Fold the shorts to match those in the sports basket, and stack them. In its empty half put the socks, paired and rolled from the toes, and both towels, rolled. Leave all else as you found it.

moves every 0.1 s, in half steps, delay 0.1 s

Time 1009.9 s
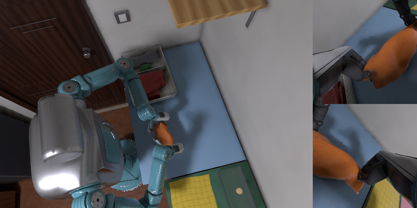C568 R507777287483598494593517531006t516530625i521550626m505552626e472749215 L490778330483598495407483469006t515470624i520450625m503450625e440717390

R534482511501500496500 L540482513501500496500
R536482512501500496500 L542482513501500496500
R539484510501500496500e520482509 L542482513499500496500
R541484511503500497500 L543484516499500496500
R542486513501500496500 L545486517501500496500
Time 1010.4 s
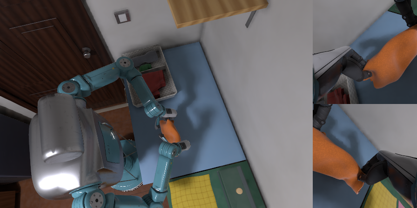C568 R518773290487599496594514532006t516530625i521550626m505552626e478744219 L502772334487599495406486469006t515470624i520450625m503449625e442713389

R544486514501500496500 L546488515501500496500
R546488515501500496500 L546490515501500496500e514486490
R541492511501500496500 L540492513501500496500
R530494510501500496500 L532494512
R519496506 L519496506501500498500
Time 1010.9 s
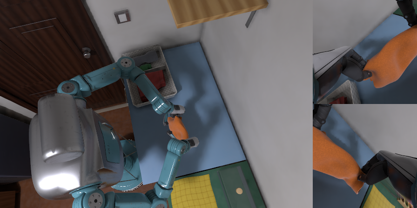C568 R528770294489599496594511532006t516531625i521551626m505552626e482741224 L513770338489599496406489469006t515470624i520449625m503449625e445711386

hold
hold
hold
hold
hold
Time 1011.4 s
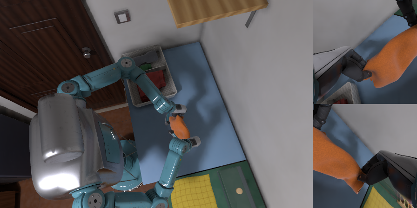C568 R529770294490599497594511532006t516531625i521551626m505552626e482741224 L514770338490599497406489469006t515470624i520449625m503449625e446711386

hold
hold
hold
hold
hold
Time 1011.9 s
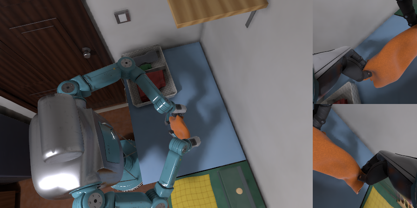C568 R529770294490599497594511532006t516531625i521550626m505552626e482741224 L514770338490599497406489469006t515470624i520449625m503449625e446711386

hold
R502508501501500496500 L502508501501500496500
R504518501503500490500 L504518501503500490500
R504528501505500485500 L503528503504500487500
R502532501506500481500 L503534503505498483500
R500534500506500481500 L501534503507498479500
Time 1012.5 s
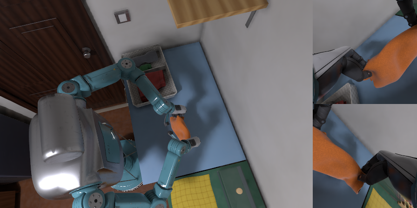C568 R530773294496600498595504532006t516531625i521551626m505552626e480743222 L515773339495600499405495469005t515470624i520449625m503449626e445713386

R498534499507500479500 L498534499507500479500
R494532498507500477500 L494532498507500477500
R489530496508500475500 L489530496508500475500
R481528494508500475500m500488494 L479528493509500473500e483528501
R473528491509500473500 L473526491509500473500
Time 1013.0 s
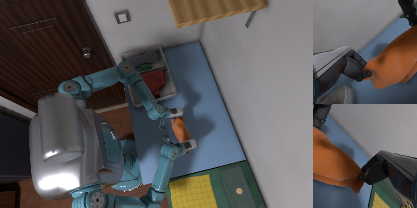C568 R530782294515599505594484531005t516531625i521551626m505552626e473749217 L515782339515599505406516468005t515469624i520449626m503449626e441721386

R468526490509500473500 L470526490509500473500i499519491
R464526488510500474500 L466526489508500475500
R464524488509500473500 L464524488509500473500t503472490m502511494
R464524488509500473500 L464524488509500473500i498520491
R466524489508500475500e455514475 L464524488508500475500e483534486
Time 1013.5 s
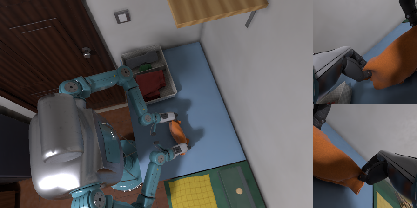C568 R522789292540591513586458529005t516532624i521552626m505553627e457756207 L507789336540591513414542471005t515468624i521448626m504448626e435732384

R468524490507500477500 L468524490507500477500e486530485
R470524488507500479500 L470524490507500479500e487530483
R470524490506500481500 L470524490506500481500t502472489m500513493
R470524490506500481500 L470522490505500483500
R470522490506500481500 L470524490505500483500
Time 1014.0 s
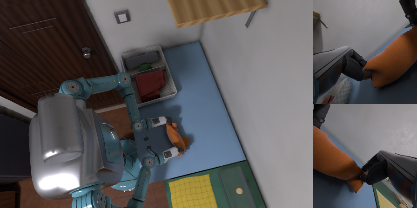C568 R515794289555582519577442526005t516532624i521552626m505553627e449759204 L500794334555582518423558474005t516468624i522448626m505448627e432738381

R470522490506500481500 L470522490506500481500
R468522490505500483500 L468522488506500481500
R468522490505500483500 L468522490506500481500
R470520490505500483500 L470520490505500483500
R475516492505500485500 L475516492505500485500e493518477
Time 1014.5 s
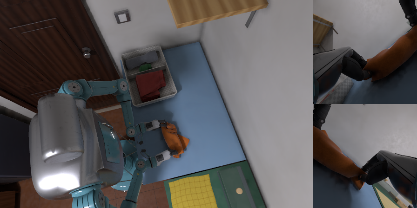C568 R507799287567571523567429523005t516533624i521552626m505553627e440761202 L492799331567570522433571477005t516468624i522448626m504448627e427746375

R481512494504500489500 L481512494504500489500m501513493
R490506497 L490506497
hold
L500500500
hold
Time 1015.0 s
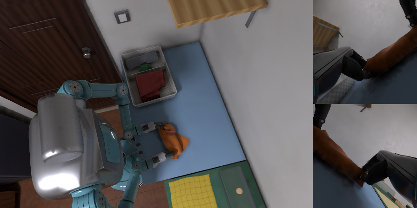C568 R503802285572565525561424521005t515533624i521552626m505553627e438761202 L488802330573564524439577479005t516468624i522448626m507447627e425749372

R500500500501500498500
hold
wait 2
R500498500t502524491i498481492m500490494 Lt501475491i497518492m498511494
Rt501512496i500498499m499500497 L500498500t500488496i498504497m498500497e491506503
R500496500t500497500i500511500m499513500 L500496500t499503499i499488500m498487499e486508504
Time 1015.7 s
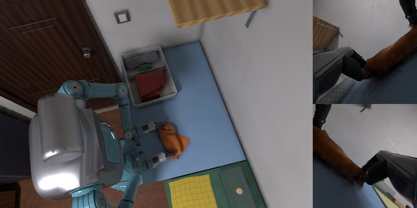C568 R503801285573564525561423520005t516533624i522552626m505554627e438761202 L488801330573564524439577479005t516468624i522448626m505447627e425750372

R500496500t499492500i499516500m499515499 L499496502t499508500i499484500m500485498e488506505
R500496500t500491500i499517498m500514498 L500494500t499510501i500483499m500486498e493502502
R500496500t500491500i499513497m500507498 L498496499t500508501i500490498m500492499
R496496499t500497500i500504499m500502499 L494496498t500503500i500497499m500497500
R490498497i500499500m500499500 L490498497t501500500i500502500m500500501
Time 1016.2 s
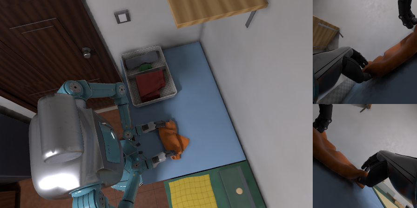C568 R503800285573564525560423520031t515524624i521570625m504570625e438761202 L488800330573564524439577479031t515476624i521429625m504430625e423750373

R489498496t500501500 L489498496t500499500
R489498496t500501500 L490498497m500501500
R489498496 L490498497
R489498494 L489498496
hold
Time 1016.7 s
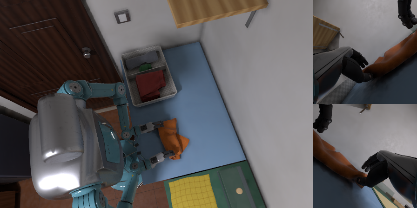C568 R500800284573564525561423520031t515524624i521569625m504569625e436761201 L485800329573564524439577479030t515476624i521431625m504431625e422751373

hold
hold
R502490501498502508500t500497500i500504500m500504500 L502490501499500508500t500503500i500497500m500497500
R501478503495502515500t500491500i500509500m500509500 L502480501497500516500t500508500i500491500m500491500
R502468501493500523500t500488500i500512500m500512500 L504468501493498521500t500512500i500488500m500488500
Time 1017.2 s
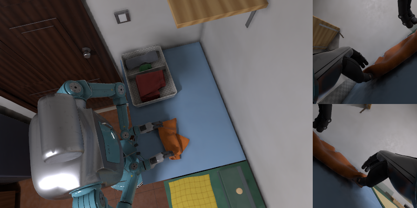C568 R499798284571567524563426521034t515523624i521571625m504571625e435760199 L484798329570567524436574479033t515477624i521430625m504429625e422749375

R504462501491500529500 L504462501491498527500
R506460502490500530500e520492490 L506460502490500530500e516468535
R510462501488500530500 L506464506490500532500e519464533
R515466499488500532500 L511468510490500532500
R520470496490500532500 L513470517490500532500
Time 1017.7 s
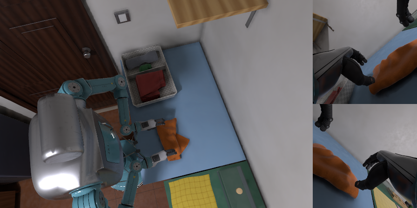C568 R500790284554583517578444526055t515512624i521582625m504582625e439759197 L485791329553583518422556473054t515488624i521419625m504418625e425743382

R528472492490500532500 L518470523490502532500
R532476491490500530500 L521474526490500530500
R528482492491500527500 L518482523492500525500
R521488494494500519500 L513488517494500519500
R509492497497500510500 L508492509
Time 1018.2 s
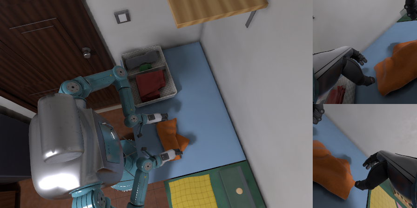C568 R506784282529595509590470530055t515512624i521582625m504582625e451756200 L488784334528595510410530470055t515488624i521419625m504418625e427734390

R503498499499500504500
L500500500500500500500
hold
hold
R508500507499494502500t500502500i500498500m500498500 L504500506499500502500
R514502515499488504500 L508500509499500504500
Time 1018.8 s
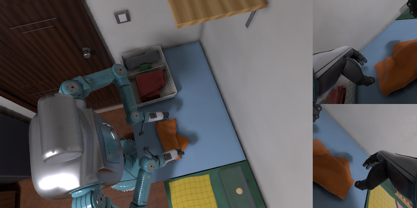C568 R507783282524597508592475531055t515512624i521582625m504582625e454755200 L489783335524597508408526469055t515488624i521419625m504418625e427732391

R522506522498484508500 L513500513498500506500e506486508
R527510528495480509500 L516500516498500506500e506484508
R530510531495476509500 L518502516498500506500e504486508
R528512532495474509500 L520502517498500508500
R526514529497476510500 L520502517498500508500
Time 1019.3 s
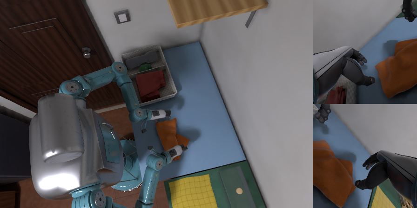C568 R512785288517598507587481546051t515514624i521580625m504580625e461753203 L492784339520598507407521469055t515488624i521419625m504418625e428730393

R524514529496476511500 L520502517498500508500
R522516530494476511500 L520504515498500508500
R522518530495476509500 L521504513498500508500
R521520532495474509500 L523506514496500507500
R521522532493474508500 L525510514496500507500
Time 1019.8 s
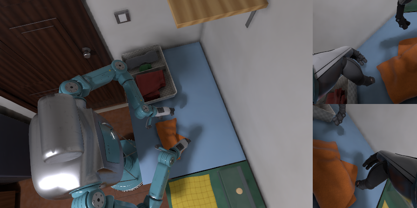C568 R518790296507600505576492565051t515514624i521580625m504580625e470749209 L497785343513599505406514469055t515488624i521419625m504418625e429727394

R519526533494474506500 L525512514498500508500
R516530530492476506500 L524512512497500510500
R512532523492478506500 L520512509497500510500
R508532513494480506500 L517510505498500508500
R503536505 L513508504498500506500
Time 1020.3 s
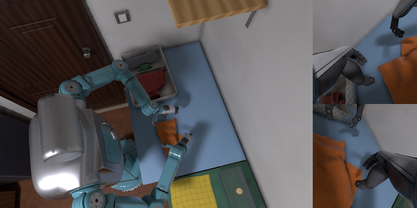C568 R523798304499600498558502581051t515514624i521580625m504580625e478744220 L503788346504600502405504468055t515488624i521419625m504418625e432726392

R501538503499496502500 L510508503498500506500
R498534499 L506506502e507492498
R500524500 L504504501499500502500
R500514500 L502502501499500502500
hold
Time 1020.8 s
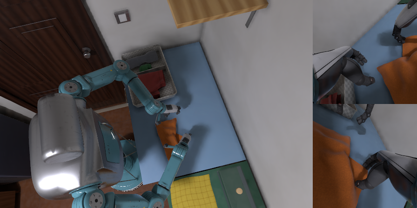C568 R523805304497600497555504583051t515514624i521580625m504580625e477745222 L505789347501600501405501468055t515488624i521419625m504418625e433725392

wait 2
R500500500
R500502500
R500504500
hold
R500502500
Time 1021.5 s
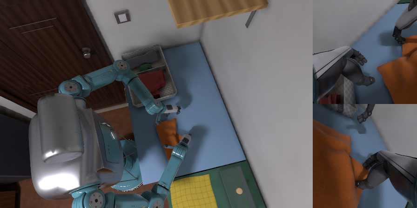C568 R523807304497600497555504583051t515514624i521580625m504580625e477746222 L505790347500600500405500468055t515488624i521419625m504418625e433725392

R500504500
hold
hold
hold
Rt500505500i500495500m500495500
R499504497
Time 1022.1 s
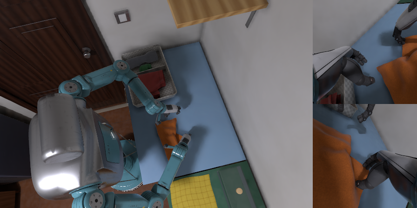C568 R523807304498600497555504583050t515514624i521579625m504579625e477746223 L505790347500600500405500468055t515488624i521419625m504418625e433725392

hold
R497504497t500504500i500496500m500496500
Ri500496500m500496500
R497506497t500503500i500496500m500496500
Rt500504500i500496500m500496500
